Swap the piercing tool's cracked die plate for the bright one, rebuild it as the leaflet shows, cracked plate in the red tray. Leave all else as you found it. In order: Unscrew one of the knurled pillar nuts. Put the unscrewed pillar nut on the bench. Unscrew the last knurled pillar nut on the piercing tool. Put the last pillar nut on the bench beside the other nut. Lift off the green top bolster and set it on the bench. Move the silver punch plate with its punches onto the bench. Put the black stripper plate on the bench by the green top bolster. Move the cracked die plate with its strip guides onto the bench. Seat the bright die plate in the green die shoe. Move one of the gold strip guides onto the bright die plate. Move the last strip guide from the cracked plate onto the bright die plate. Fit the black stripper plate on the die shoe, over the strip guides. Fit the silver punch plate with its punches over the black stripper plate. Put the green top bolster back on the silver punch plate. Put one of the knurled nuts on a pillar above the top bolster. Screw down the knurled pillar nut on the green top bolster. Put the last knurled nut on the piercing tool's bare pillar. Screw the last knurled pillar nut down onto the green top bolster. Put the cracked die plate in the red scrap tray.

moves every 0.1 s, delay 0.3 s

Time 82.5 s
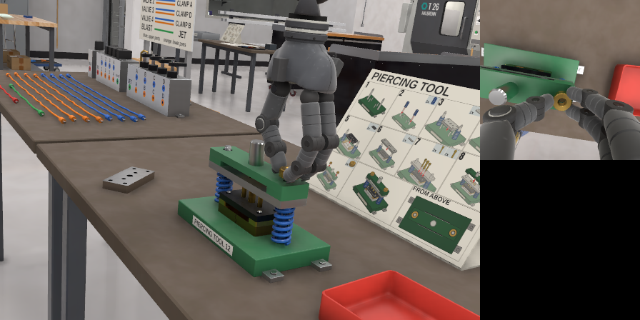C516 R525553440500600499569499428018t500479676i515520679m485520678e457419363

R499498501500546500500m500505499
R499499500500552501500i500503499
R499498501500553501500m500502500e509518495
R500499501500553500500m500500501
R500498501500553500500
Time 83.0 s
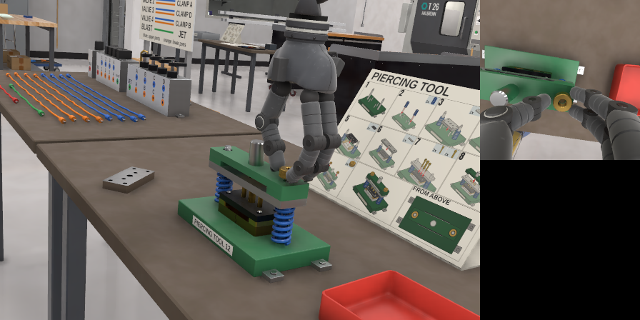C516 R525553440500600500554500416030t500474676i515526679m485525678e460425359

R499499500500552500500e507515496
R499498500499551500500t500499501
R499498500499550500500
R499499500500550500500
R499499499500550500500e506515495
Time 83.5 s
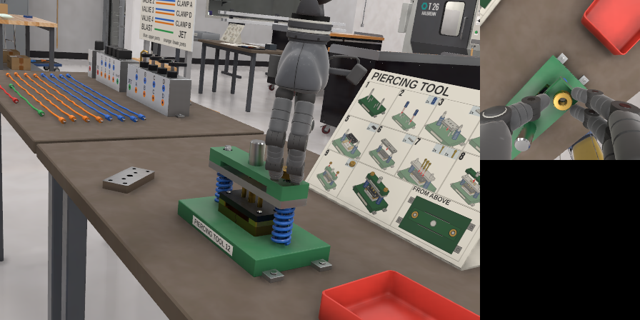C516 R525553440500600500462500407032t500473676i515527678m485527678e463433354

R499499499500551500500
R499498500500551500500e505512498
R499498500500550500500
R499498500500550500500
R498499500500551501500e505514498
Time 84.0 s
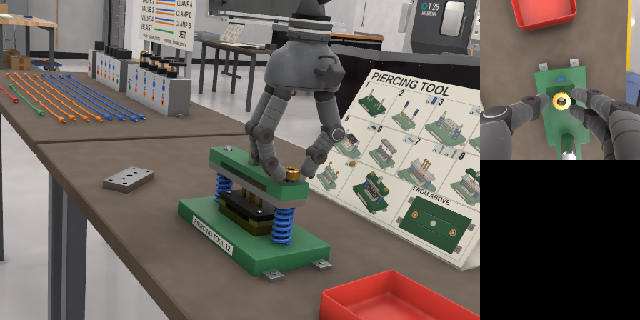C516 R526553440500600500404500473033t500472677i515527678m485527678e465440351

R498498500500550501500
R498498499500551500500
R498498500500550500500e503510497
R498499499500550500500
R497498501500550500500
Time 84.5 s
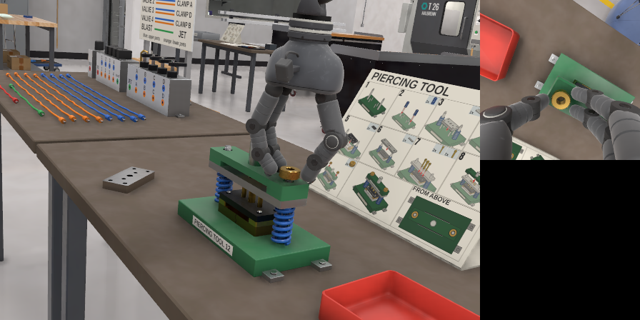C516 R526553439500600500420500560033t500472677i515527678m485527678e467445349

R497499501500551501500e504511500
R498498501500550501500
R498499500500550500500
R497499500500549500500e502506500
R497498500500547500500t500504500i500497501m500496500e501500502
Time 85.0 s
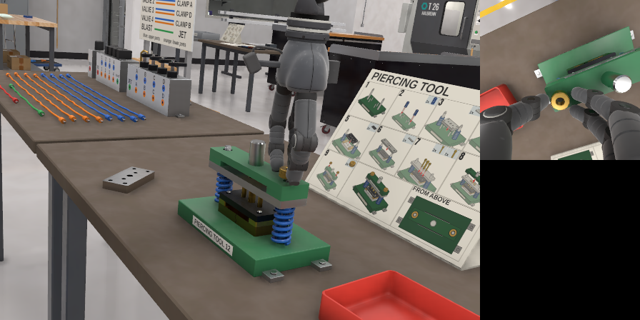C516 R525553439500600500498500600033t500472677i515527678m485527678e468450347

R498497502500546500500t500506500i500496501m500494500
R498499502500546500500t500506500i500495500e501501502
R498501501500537500500t500502500i500494500m500495500e498493503
R498499501500518500500t500503499i500498499m500499499
Rt500506497i500496498m500497498
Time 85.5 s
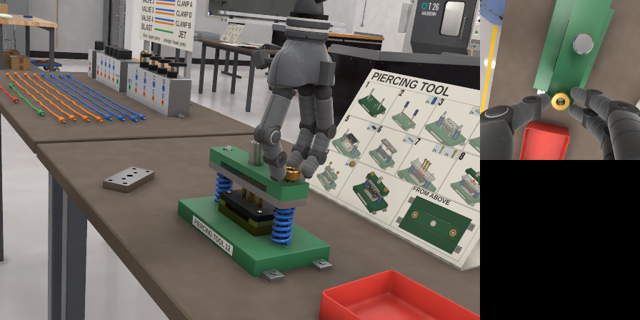C516 R525552439500600500575500566027t500475677i515525679m485524678e469452347

Rt500509497i500496498m500495498
Rt500504498i500499499m500497499
R499497500500489500500t500504499i500499500m500496499
R499497500500470500500t500505499i500498500m500495499e499496502
R499498500500455500500t500507498i500497499m500494498
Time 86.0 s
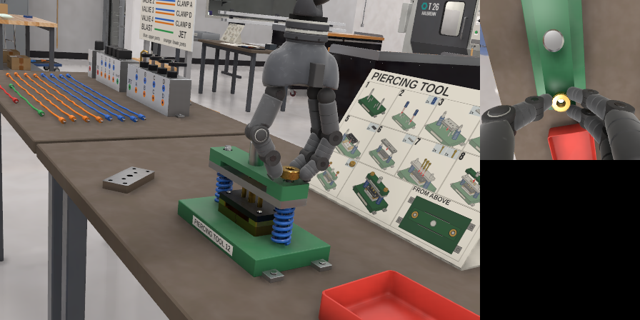C516 R524553439500600500593500538020t500478676i515519677m485521678e468450348

R499497500500450499500t500508497i500496499m500494498e498492503
R500498500500449499500t500510497i500495499m500493498
R500498501500449500500e498491505
R500498501500448500500m500493498
R500498501500449500500
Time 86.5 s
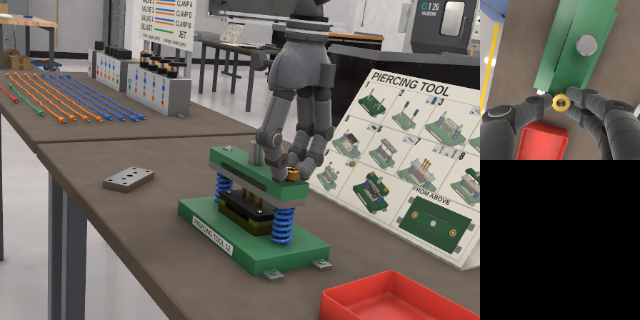C516 R525553439500600500559500580019t500478677i515519677m485521678e467447348

R500498501500449499500i500496498e498491505
R500498502500450499500
R500497502500449499500e497489507
R500498503500449500500
R499498503500449500500e497490507
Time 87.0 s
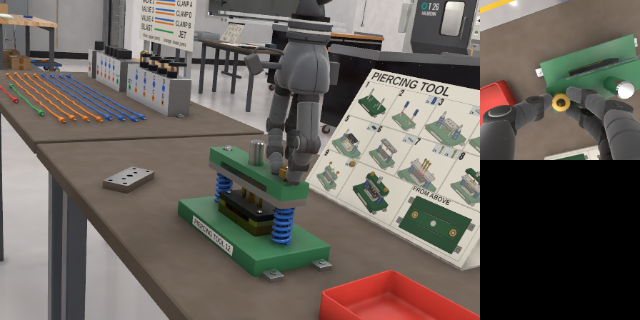C516 R525553439500600500472500596018t500478677i515518677m485520678e466442350

R499498503500449500500
R499498503500450499500e497489507
R498498503501449499500
R498497503501449500500e496488508
R498498503500448500500
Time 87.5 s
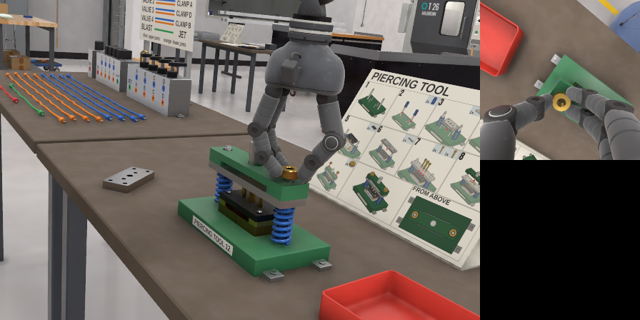C516 R526553439500600499407500536018t500479677i515519677m485520678e464435353

R497498504500447499500
R496498503500447499500e495488510
R497498502500447500500e494486511
R497498502500447500500
R497498502501447500500
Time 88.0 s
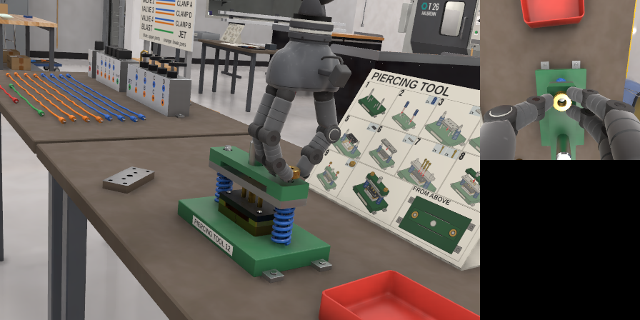C516 R526553440500600500415500447018t500479677i515519677m485520678e461428357

R496498501501448500500
R496498501500449500500
R497497501500462499500t500507497i500493498e501500503
R498496501500481499500e505508495
Re506512493
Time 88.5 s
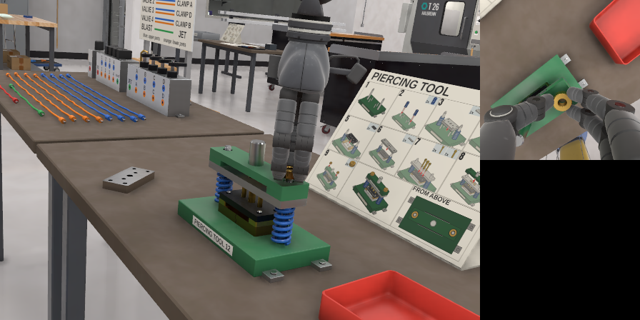C516 R525553440500600500494500400018t500480676i515520677m485521678e458421362

R498496501e506511495
Rt500504499i500496499m500495499e505510497
hold
Rm500495498
Rt500505498
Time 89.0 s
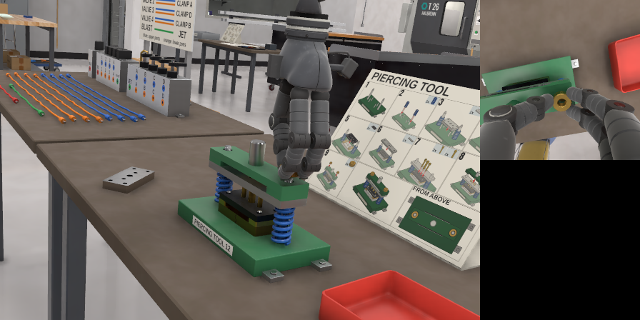C516 R525552440500600500529500404018t500479676i515519677m485520678e458422361

hold
hold
hold
R498498499
hold
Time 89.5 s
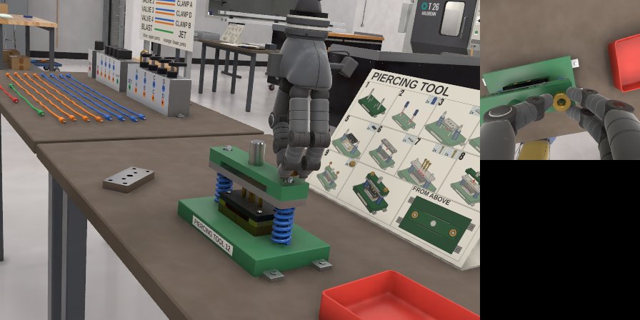C516 R525552440500600500529500404018t500479677i515519677m485520678e458423360

hold
hold
R499488503500504500500e504506498
R500479506500508500500e506510496
R501478514500511500500e509514501
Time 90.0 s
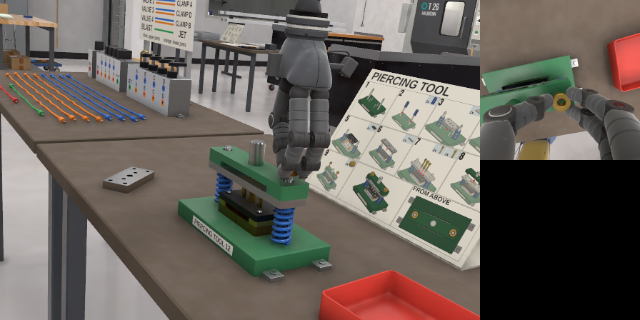C516 R525552440500600500529500404018t500479677i515519677m485520678e458423360

R502485523500512500500t500506498i500495498e512517512
R503494535500516500500t500507497i500494498m500494498e514515527
R505502544500519500500t500508497e515514539
R506507550500522500500
R506509552500523500500
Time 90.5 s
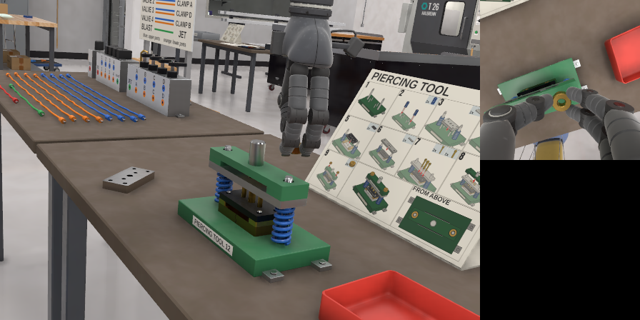C516 R526544447500600500512500401018t500479676i515519677m485520678e461427360

R506510551500523500500
R506513550500523500500
R506518549500523499500
R505522547500523499500
R505528543501523499500
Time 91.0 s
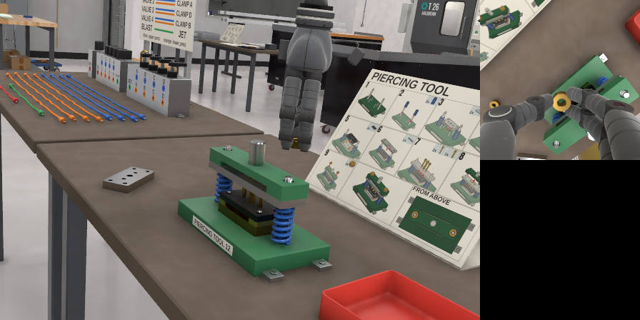C516 R531549472499600499472499404018t500479676i515519677m485520678e468434382

R504533538501523499500
R503540530500523499500
R502542524500522499500e508537527
R501543516501521499500e508536518
R500539508501518499500
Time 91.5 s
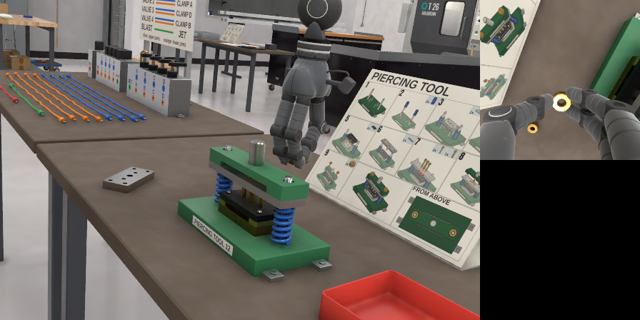C516 R535564494499600499436499424018t500479676i515519677m485520678e474448404

R499530503501512499500
R499519501
R499509500500502500500
hold
R498500500500500500500
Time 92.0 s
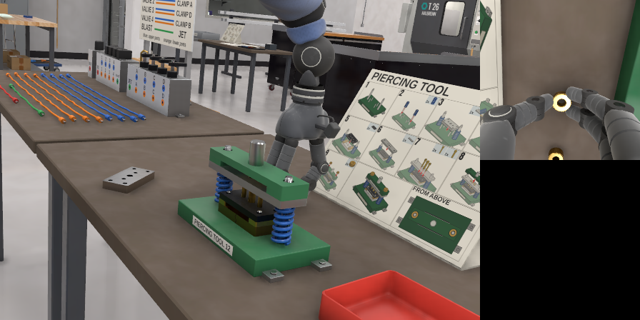C516 R536584500500600500416500446018t500479676i515519677m485520678e478464412

hold
hold
Rt500505499i500495498m500495499
Rt500502500i500498500m500498500
Rt500499500i500501500m500501500
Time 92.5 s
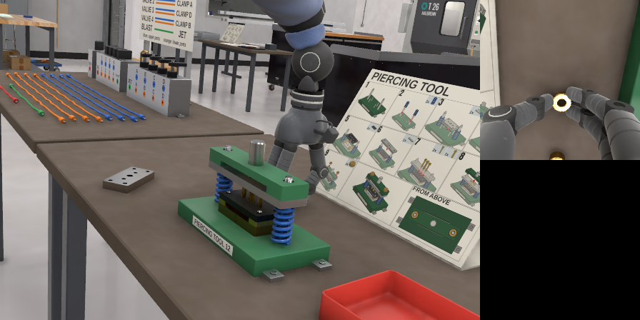C516 R536585500500600500415500447018t500479676i515519677m485520678e478466412

Rt500498500i500502500m500502500
Rt500496500i500503500m500503500
R499500500t500495500i500504500m500505500
Rt500493500i500506500m500506500
Rt500492500i500507500m500507500
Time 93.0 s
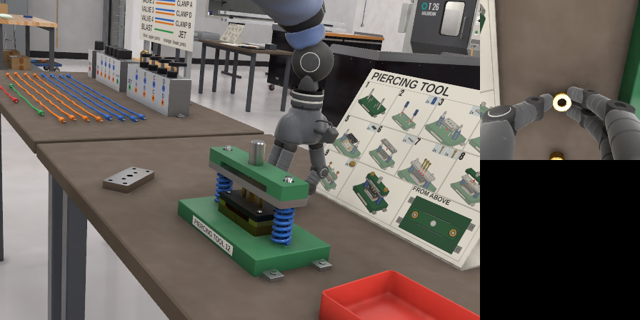C516 R536585500500600500415500447020t500478676i515521677m485522678e478466412

Rt500493501i500507501m500506501
Rt500494501i500506501m500505501
R498497500t500495501i500506501m500505501
R498486499t500496501
R497470497m500504500
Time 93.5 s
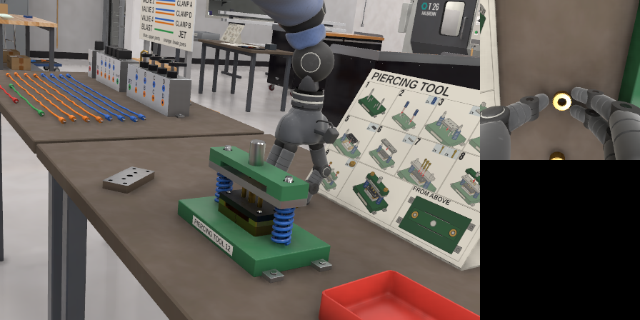C516 R536586500500600500415500447035t500470676i515527677m485528678e478466412

R495454493t500501500i500499500m500500499
R492447488t500499500i500501500m500501500
R489445481e493468480
R486448476t500497500i500503500m500503500e491463477
R484453470e490465470
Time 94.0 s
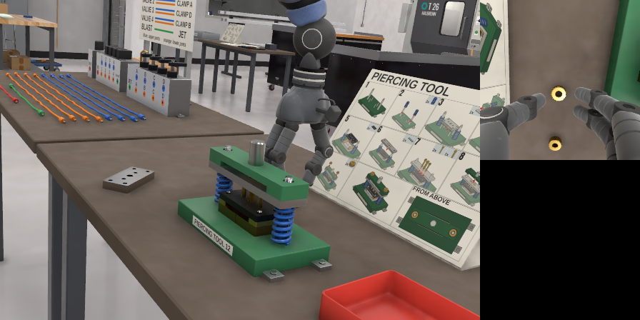C516 R535573498500600500415500447043t500466677i515532678m485532678e477459409

R481456465t500497500i500504500m500504500e489466466
R479461459e489471460
R478465458t500496500i500504500m500504500e488475458
R477470456e484471459
R477476456t500497500i500503500m500503500e483474460
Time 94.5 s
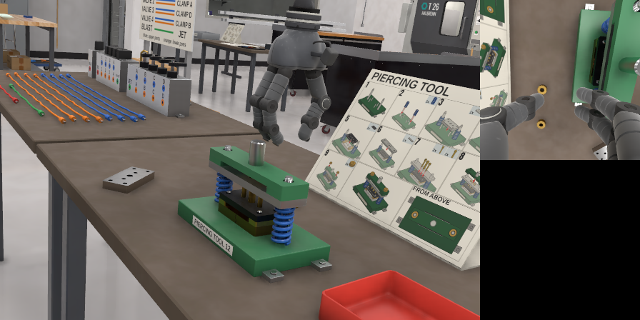C516 R527548484501600501415501447050t500463677i515535678m485535678e472440392

R479487462
R483501469t500498500i500502500m500502500
R489517480t500498500i500502500m500502500
R493530488t500497500i500503500m500503500
R496539496
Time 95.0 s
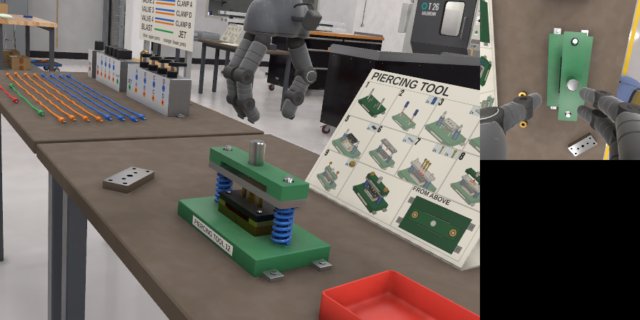C516 R516537463501600501415501447057t500460677i515539678m485539678e463427369

R497541499e511521501
R498532500
R498521500
R498510500
hold
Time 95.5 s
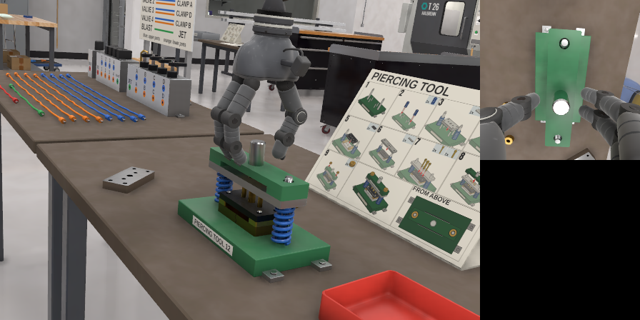C516 R514555458499600500415499447063t500457677i515542678m485542678e466435364

hold
Rt500504500i500496500m500496500
Rt500512500i500488500m500488500
Rt500512500i500488500
Rt500512500i500488500m500488500
Rt500508497i500494498m500494498
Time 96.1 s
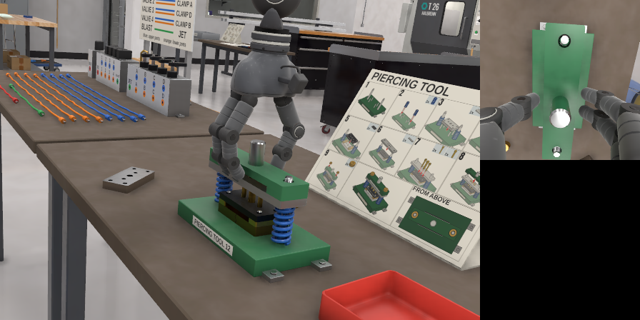C516 R513559458499600500415500447062t500457677i515542678m485542678e468438364

Rt500522492i500484495m500484495
Rt500534485i500474491m500474491
Rt500535485i500473491m500473491
Rt500536484i500471490m500471490
Rt500535485
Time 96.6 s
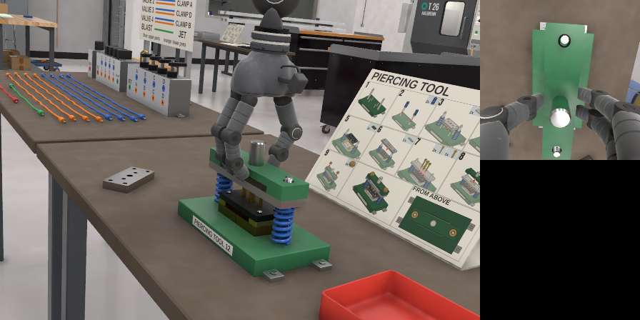C516 R513559458499600500415500447046t500466677i515534679m485534678e468438364

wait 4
R498496501
hold
hold
R498488501
R498480501
R498474501
R498472501500499499500
R498469503
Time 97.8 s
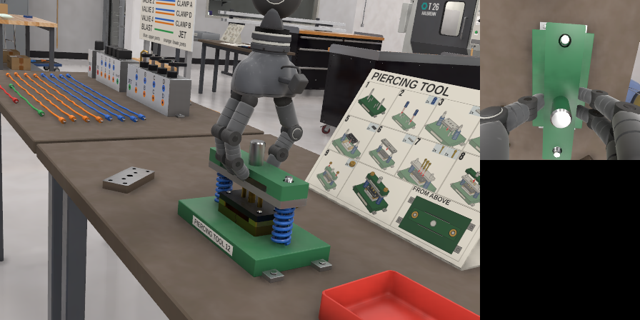C516 R513559458499600500415499447043t500467676i515533678m485533678e468438364

R497462506500498500500e493484506
R493465513500497500500e494484512
R490474522500497500500e497488519
R485488534500497500500e502496529
R483497543500496500500e505501537
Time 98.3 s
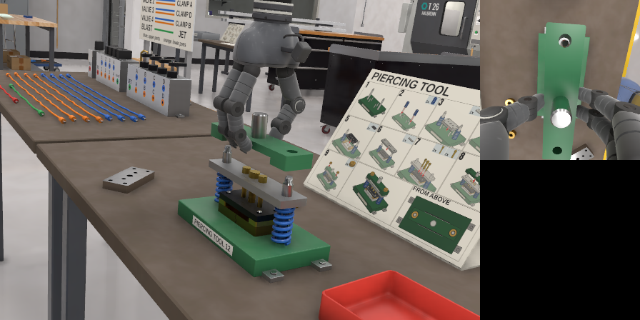C516 R513546459500600500416500446043t500467676i515533678m485533678e464431364

R480505548499495500500e507504542
R480508549500495500500e506505543
R478510549500495500500e505507544
R479510548500495499500e504509544
R479510549501495499500e503509545
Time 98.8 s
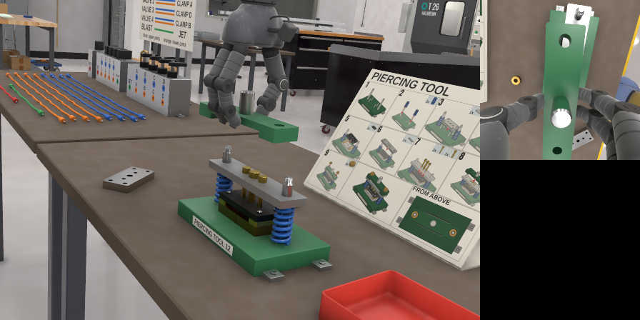C516 R507542477500600500420499440043t500467676i515533678m485533678e465428379

R479510550501495500500e501510546
R479510549501495500500e500511545
R479510550501495500500e498512547
R479510550501495500500e496511548
R478510549500495500500e494513549
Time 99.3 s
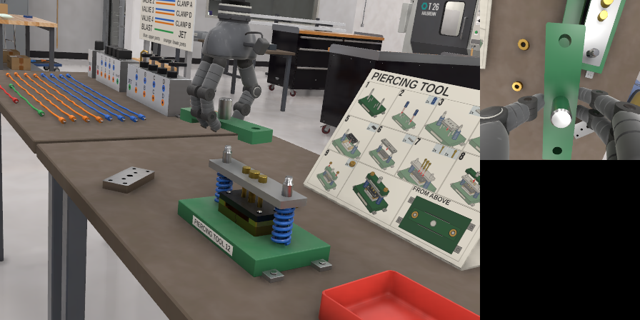C516 R498551503500600499426499433043t500468676i515533678m485533678e467432402

R479510550500494499500e492513549
R479510549501495499500e490513550
R480510549501495499500e489514548
R479510549501495500500e487516549
R479510549501495500500e485517548
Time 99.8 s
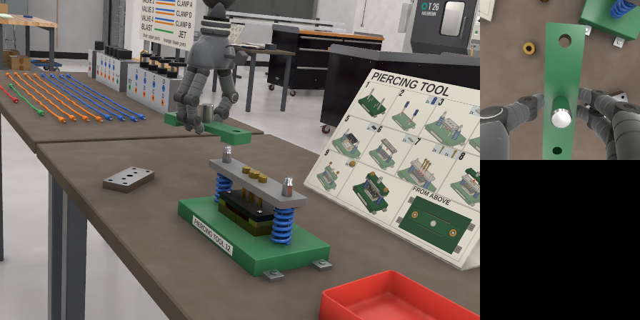C516 R488559530499600499433499426043t500467676i515533678m485533678e466438427

R480511549501495499500e482518549
R481515546501495499500e482520547
R482520540501495499500e483522544
R487525529501496499500e489525533
R492528518501497500500e494526524
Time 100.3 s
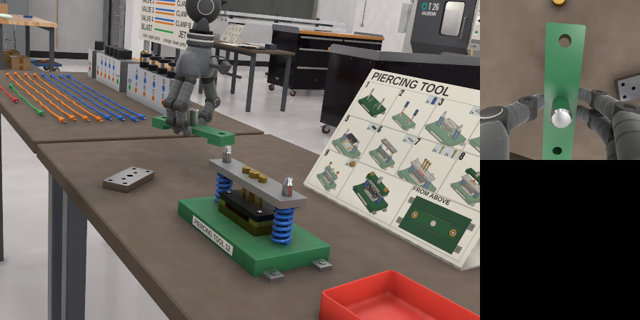C516 R479567556499600499440499420043t500467676i515533678m485533678e459445452

R497524507501498500500e499522514
R499516501e501515507
R499505498501499499500e501508504
Re500505503
R499496499
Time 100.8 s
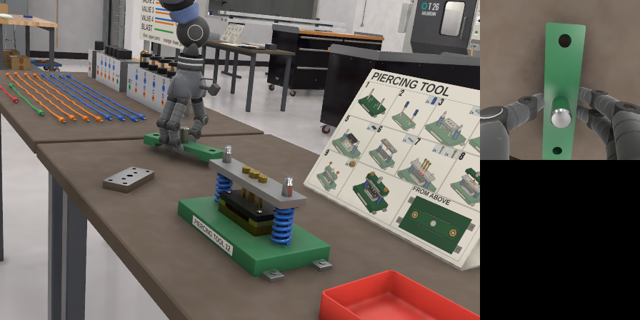C516 R474582570499600499445499416043t500468676i515533678m485533678e454456467

hold
R499500500t500527490i500477493m500477493
Rt500509497i500492498m500492498
Rt500499500i500501500m500501500
Rt500498500i500502500m500502500
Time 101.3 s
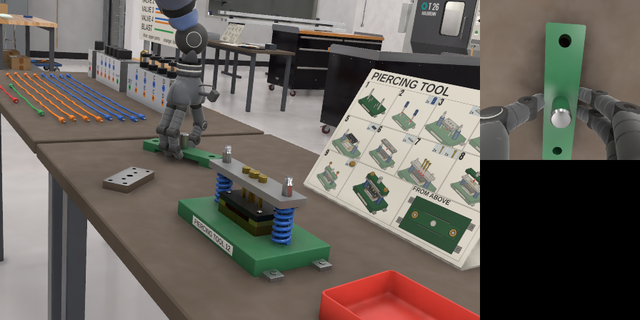C516 R474585570500600500446500416043t500468676i515533678m485533678e455458467

Rt500498500i500503500m500503500
Rt500497500i500504500m500504500
Rt500491500i500508500m500508500
Ri500506500m500506500
Rt500494500
hold
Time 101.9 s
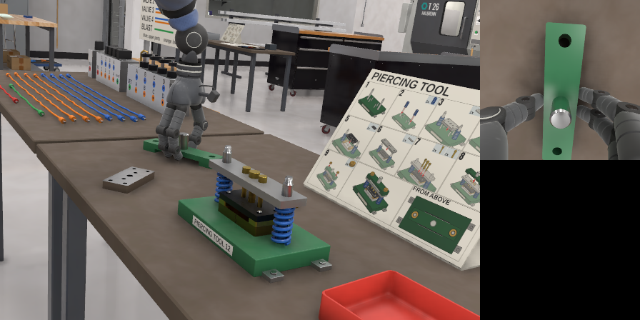C516 R474585570500600500446500416050t500464676i515537678m485537678e455458467

R499496499
R499485499500501500500
R500472497500503500500
R501459493500504500500
R503453488499504500500e497473488
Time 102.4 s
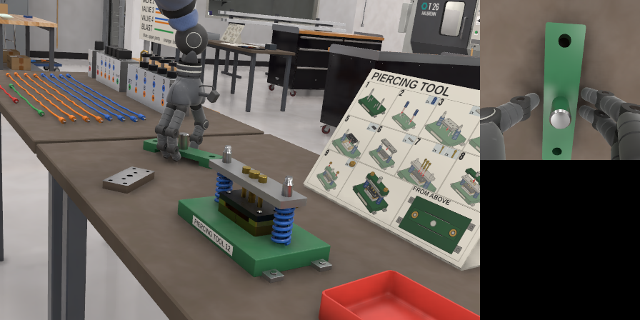C516 R474585570500600500446500416064t500456676i515542678m485542678e455458467

R506453482499504500500e499472483
R509457475499504500500e504475475
R513463467500504500500e509478469
R514468462500504501500e510479465
R516474457499505501500e512484462
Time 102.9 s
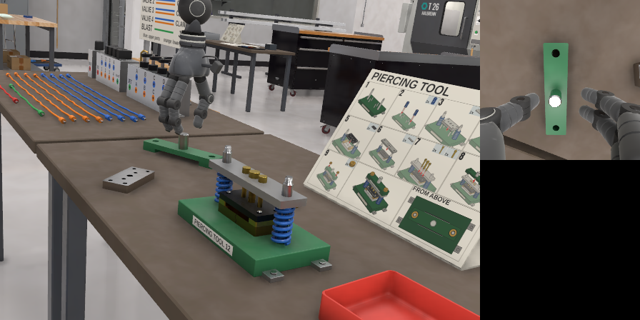C516 R476566565500600500441500419064t500456676i515542678m485542678e455445460

R517479454499505501500e513488459
R517485451499505500500
R518489450499505500500
R518492450499504500500
R519495450499504500500
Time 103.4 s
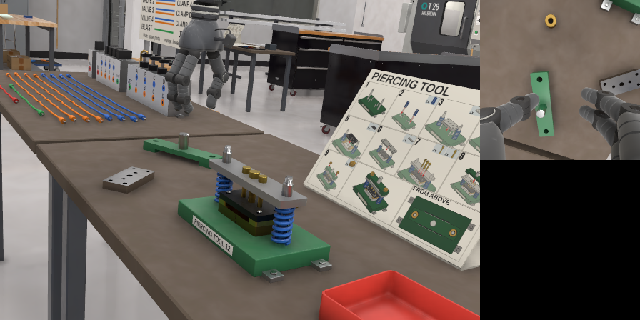C516 R483551544500600501434501425064t500456676i515542678m485542678e460434439

R518497450499505500500e510498457
R518497450500505501500e508498457
R518497450500504500500
R519498449499505500500
R519497450499505500500
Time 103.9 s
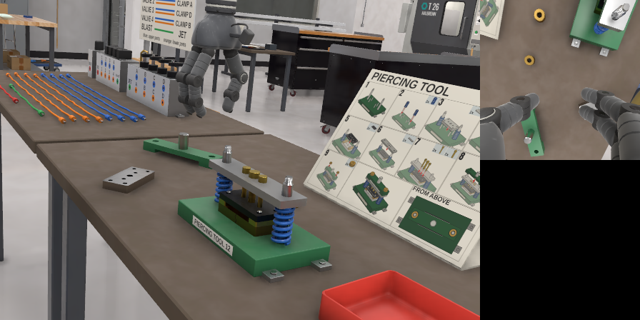C516 R493547517500600500428501430064t500456676i515542678m485542678e465431413

R519497451499505500500
R518497450499504500500e501501459
R518498450499504500500e500501460
R518500450500505500500e500504460
R518505451499505500500e500507462
